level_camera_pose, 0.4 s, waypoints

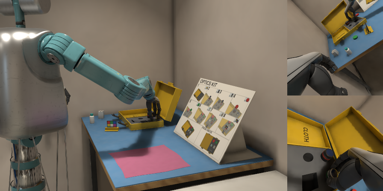R 39 427 1580, 1 100 1, 53 -1 85, 22, tips 14 28 124, 21 65 125, 4 65 125. L -481 357 1677, 0 100 0, -87 0 -49, 56, tips 15 -11 124, 21 -82 125, 4 -82 125. Base. Camera 480, -1 19 98, 100 3 0
R510607645501600501553499585022t500500500i500500500m500500500 L380589669500600500413500451056t500500500i500500500m500500500 B500500500

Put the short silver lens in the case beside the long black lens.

R510607645501600501553499585030t500496500i500505500m500505500
